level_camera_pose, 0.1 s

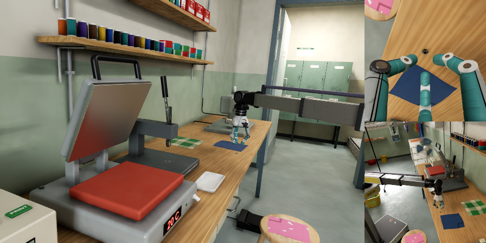R 327 365 1307, 0 100 0, -91 0 42, 30, tips 0 -23 147, 20 11 146, -19 11 147. Camera 435, 1 20 98, 100 -5 0
R582591577500600500409500542030t500500500i500500500m500500500

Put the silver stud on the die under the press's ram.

R582598577500600500409500542030t500499500i500501500
